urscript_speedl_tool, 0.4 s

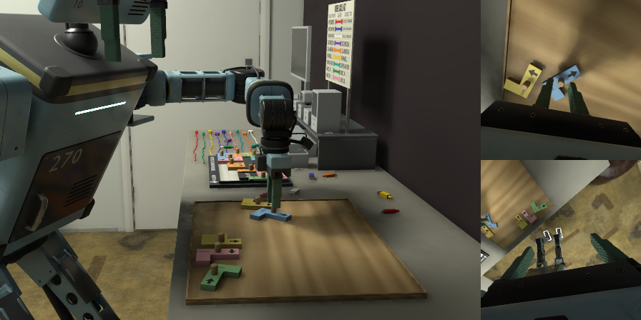R -150 30 770, 0 100 0, -36 0 -93, 110. L 81 393 1176, -1 100 1, 19 1 -98, 30. Base. Camera 444, 0 24 97, 100 0 0

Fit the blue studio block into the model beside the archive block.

speedl(in_tool([0.000, 0.000, 0.000, 0.00, 0.00, 0.00]), a=5) # right
rq_move(0) # right
speedl(in_tool([0.001, 0.000, 0.036, 0.00, 0.00, 0.00]), a=5) # left
rq_move(186) # left
set_base([0.000, 0.000, 0.000])
